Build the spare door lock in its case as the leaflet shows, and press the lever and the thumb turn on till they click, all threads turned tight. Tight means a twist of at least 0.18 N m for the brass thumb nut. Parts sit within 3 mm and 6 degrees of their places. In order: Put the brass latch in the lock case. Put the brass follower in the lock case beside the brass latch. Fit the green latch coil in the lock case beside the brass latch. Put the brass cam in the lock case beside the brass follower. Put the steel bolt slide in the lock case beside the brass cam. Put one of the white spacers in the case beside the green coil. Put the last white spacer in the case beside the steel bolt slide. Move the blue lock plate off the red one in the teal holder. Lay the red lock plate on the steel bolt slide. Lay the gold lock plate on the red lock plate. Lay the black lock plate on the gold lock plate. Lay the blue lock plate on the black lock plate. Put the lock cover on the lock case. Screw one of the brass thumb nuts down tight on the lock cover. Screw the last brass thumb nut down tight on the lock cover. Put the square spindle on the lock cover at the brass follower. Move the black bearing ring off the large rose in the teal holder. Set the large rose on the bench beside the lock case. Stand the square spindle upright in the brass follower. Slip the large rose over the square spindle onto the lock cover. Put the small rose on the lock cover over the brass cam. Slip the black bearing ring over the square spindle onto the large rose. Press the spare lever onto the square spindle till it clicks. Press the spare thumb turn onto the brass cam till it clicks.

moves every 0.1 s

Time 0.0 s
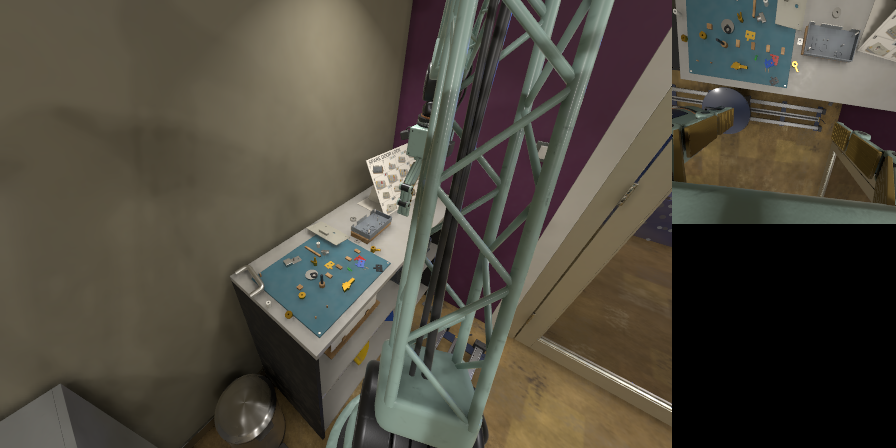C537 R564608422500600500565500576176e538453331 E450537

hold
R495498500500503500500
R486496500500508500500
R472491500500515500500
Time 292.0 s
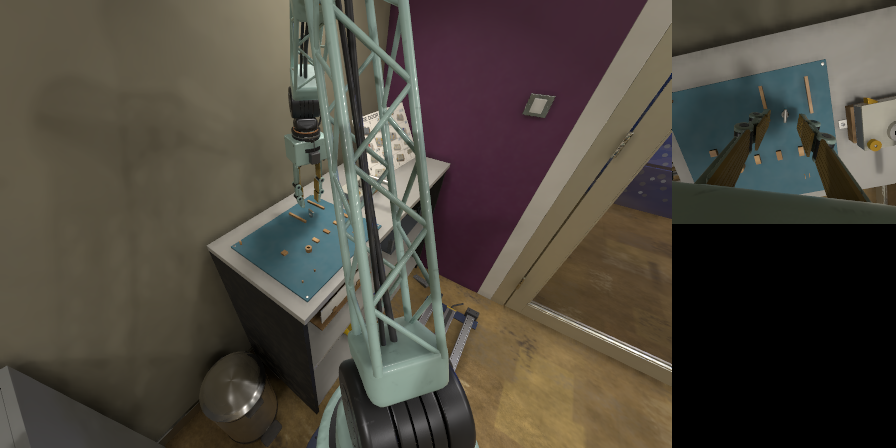C539 R475633450498600503583500556055e498467362 E447539

R504506502496490497500
R501510501499496498500
R500509500500499499500
R500505500
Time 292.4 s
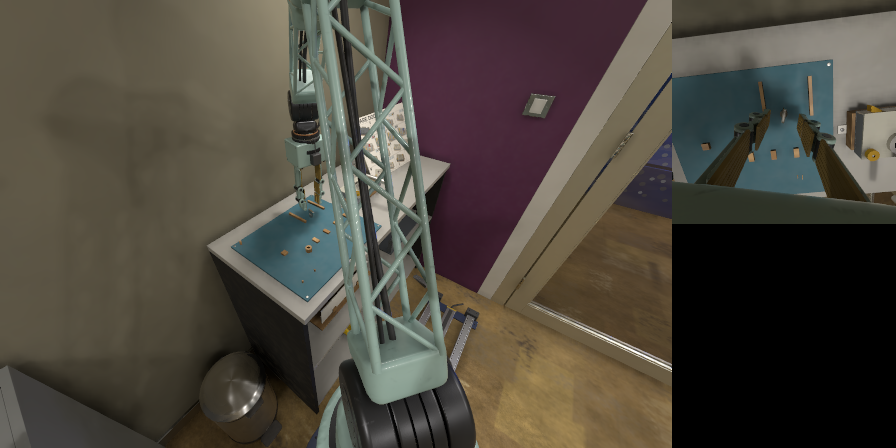C539 R476636450500600500579500561055e497470367 E447539

hold
hold
hold
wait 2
R500507499500501500463
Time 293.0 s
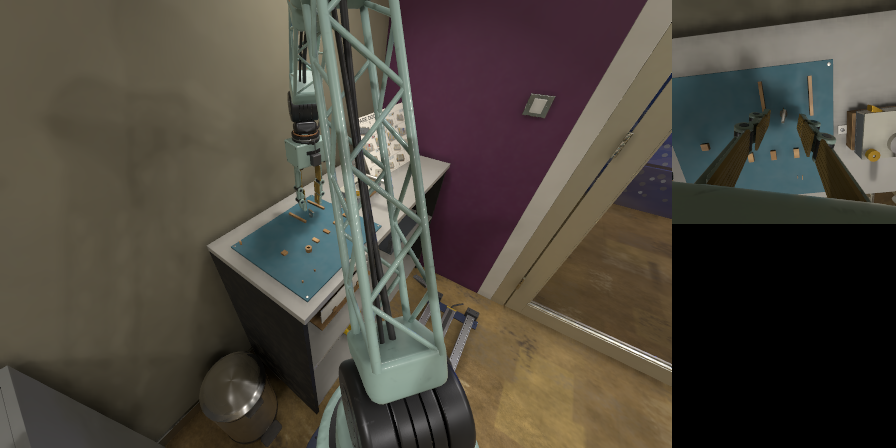C539 R476636450500600500579500561055e497470367 E447539

R499515499500502500500
R499519500
R500518500
R500513500
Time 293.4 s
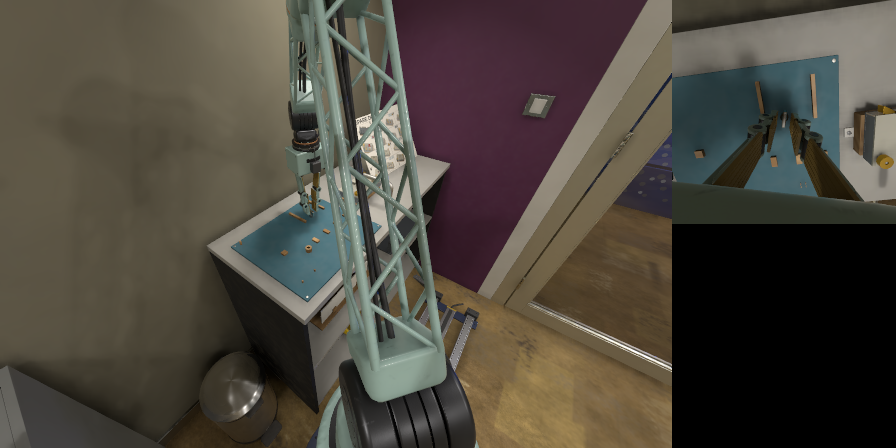C539 R475643450500600500580500560025e495473371 E447539

R500508500
R500504500
R500503500
hold
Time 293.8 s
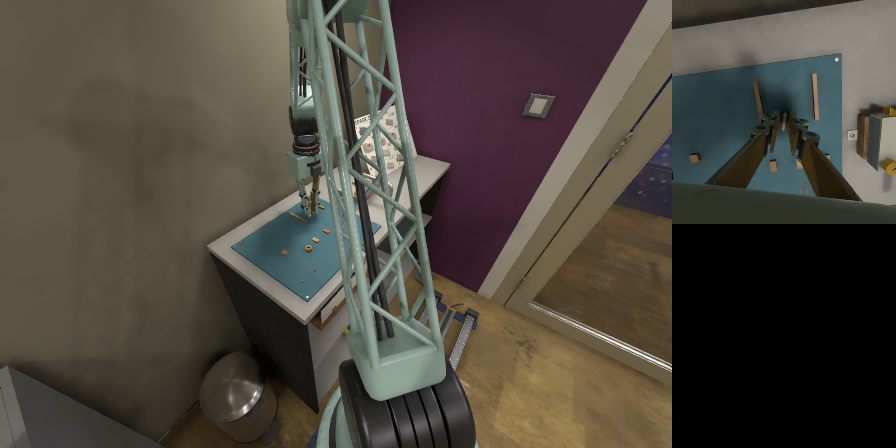C539 R475646450500600500580500560018e495474373 E447539

hold
R500500500500500500482
hold
R500500501
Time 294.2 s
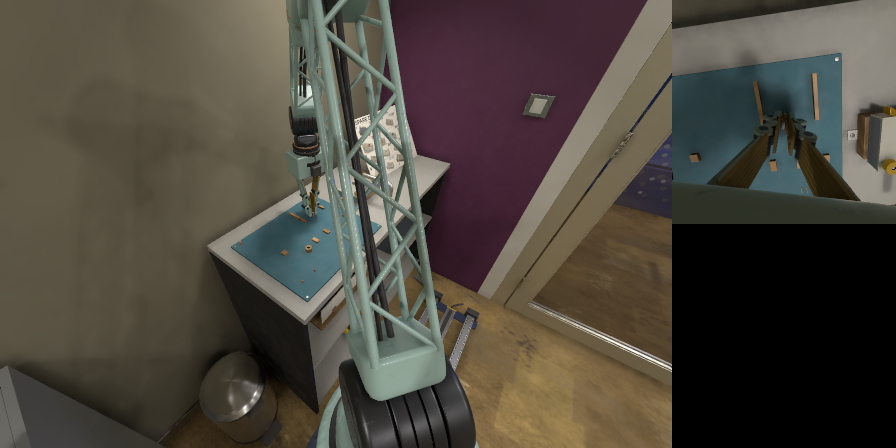C539 R475646450500600500580500560007e495474373 E447539

hold
hold
hold
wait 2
R500492500500501500500
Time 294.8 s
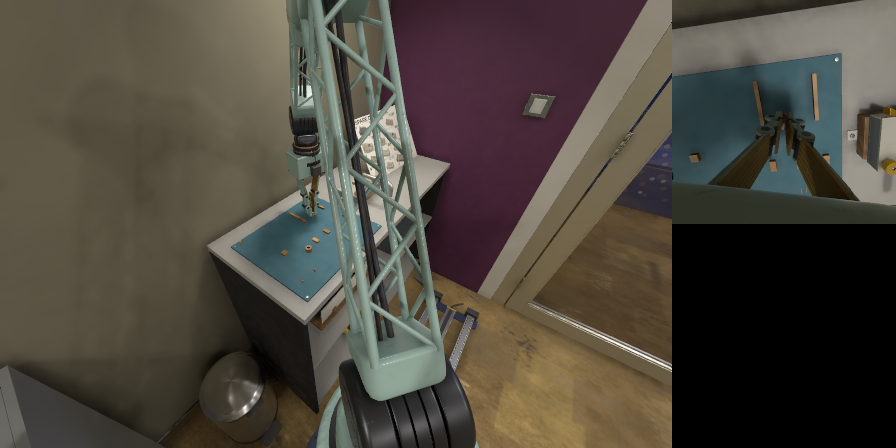C539 R475646450500600500580500560006e495474373 E447539

R501481501500503500500
R505465503500509500500
R510455507500514500500
R520451513499518500500
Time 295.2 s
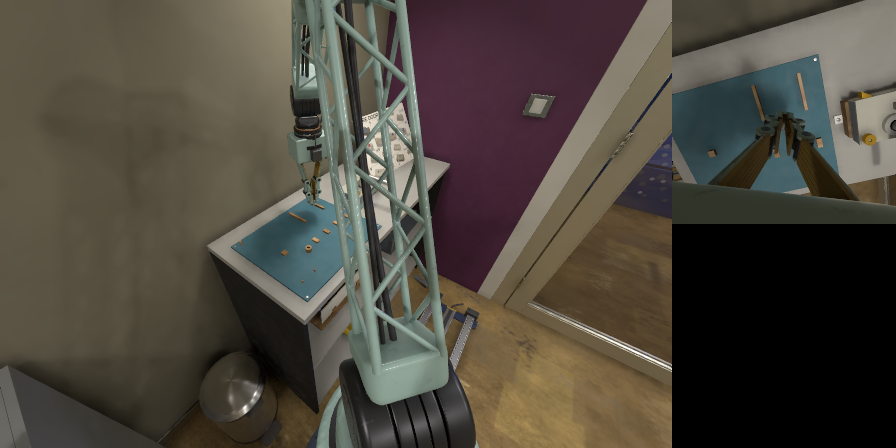C539 R477632452500600501587500549006e498469366 E447539

R530454521499521500500
R539461527499523500500
R544467530500524500500
R547475534500524499500
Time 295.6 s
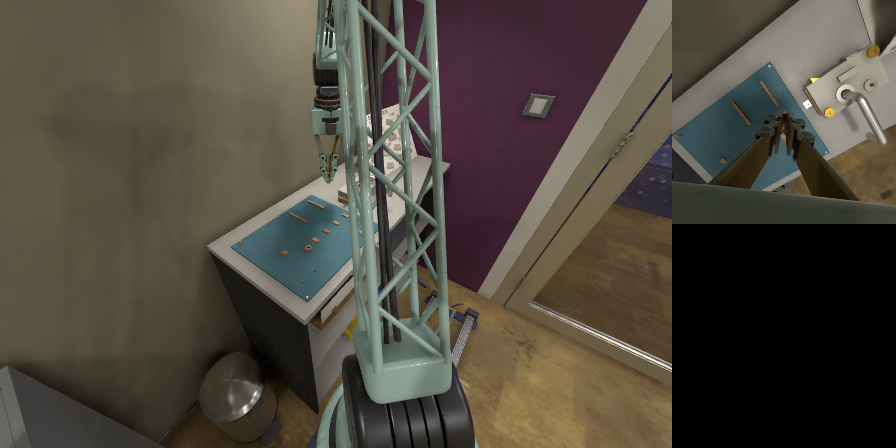C539 R493615462498600500598501517006e508466363 E447539

R549482535500524498500
R551490536500524498500
R552495536501524498500
R552501537501524499500
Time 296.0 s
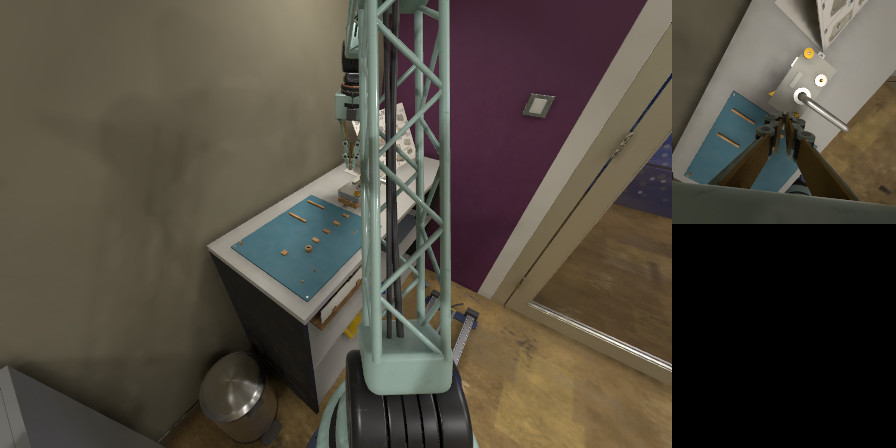C539 R517608479499600499597501477006e517471372 E447539

R552508536501523499500
R549519534501522498500
R543526530502521498500
R531533522502517498500
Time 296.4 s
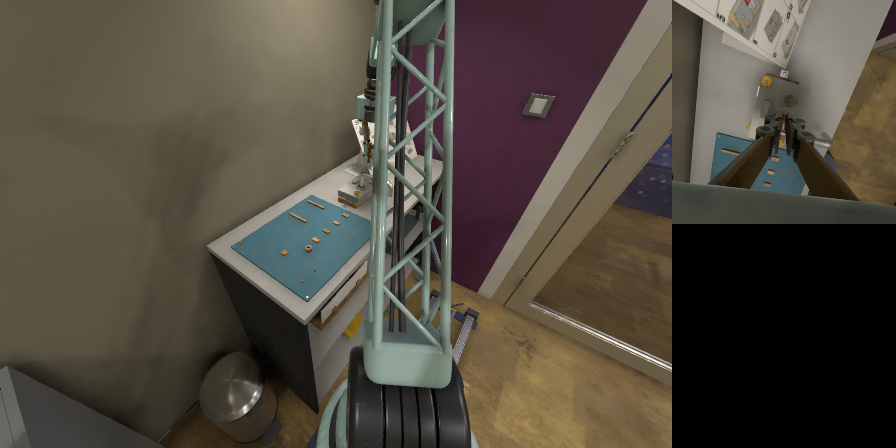C539 R535615491499600498587500450006e528482384 E447539

R520534513502514498500
R508528506502509498500
R502518502
R500510500501501499500
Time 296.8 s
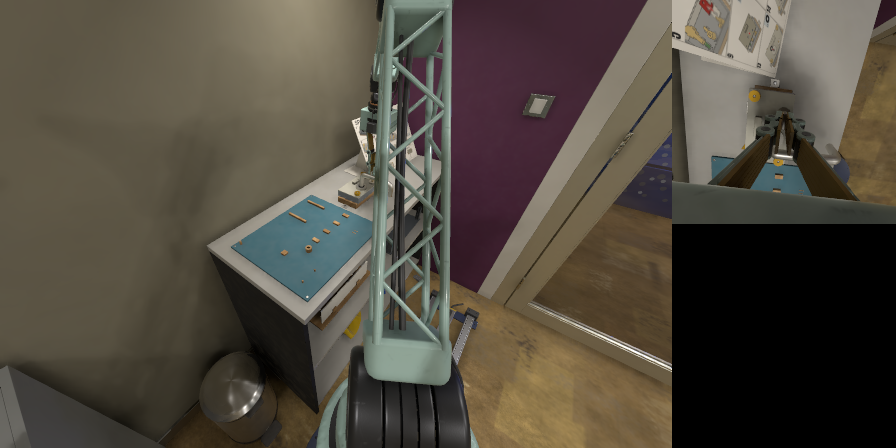C539 R540627495500600500579500438006e530487390 E447539

R500507500
hold
hold
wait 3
R500501500
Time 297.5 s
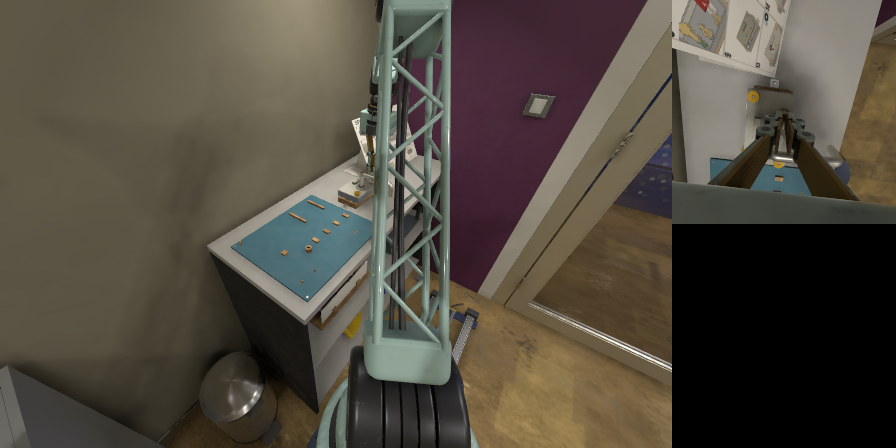C539 R540628494500600500578500438006e530488391 E447539

R500503501500500501500
R500505501
R500505500
R500505500
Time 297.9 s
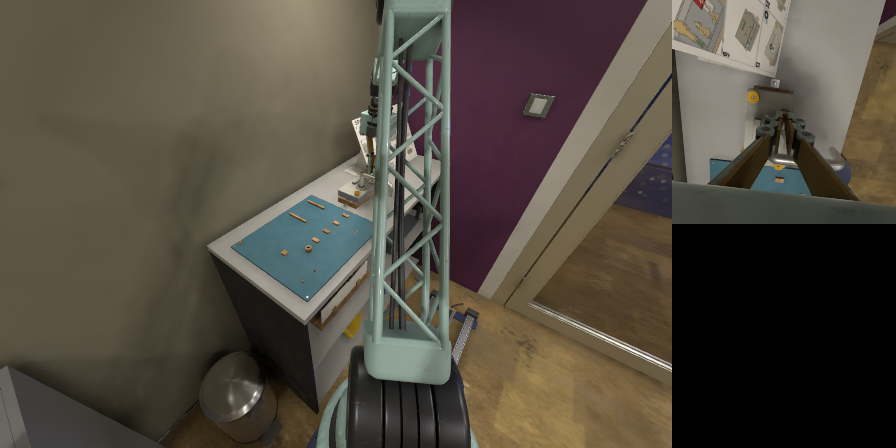C539 R540630495499600500578501438006e531489391 E447539

R500505500
R500506500
R500504499
R501502500
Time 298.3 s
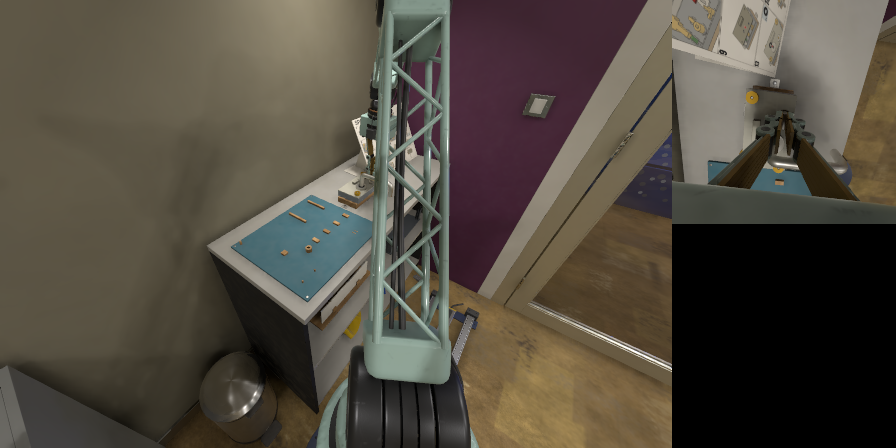C539 R540632495499600500578501438006e531490392 E447539

hold
hold
R500503500
R500505500
R500507500
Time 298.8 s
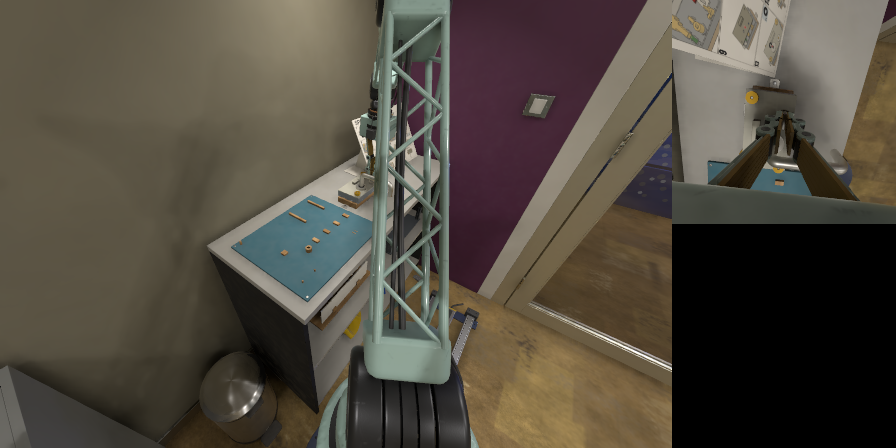C539 R540632495499600500578501438006e531490392 E447539

R500510500
R500512500
R500514500
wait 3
R500517500
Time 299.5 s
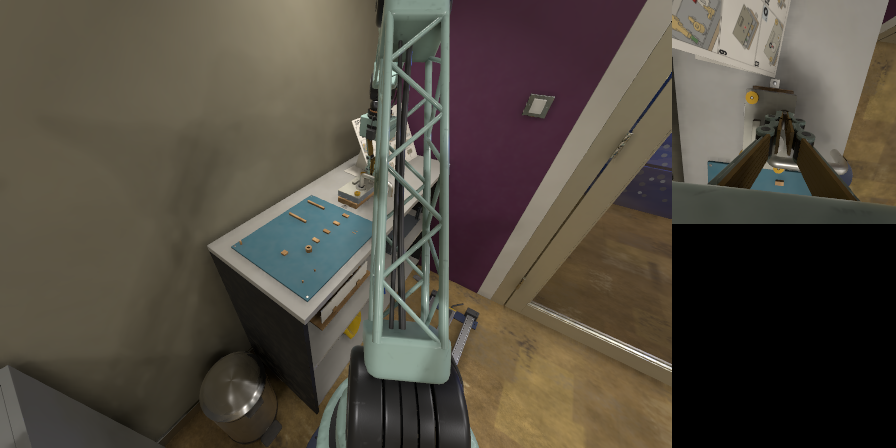C539 R540632495499600501578501438006e531490393 E447539

R500519500
hold
hold
hold
R501514500
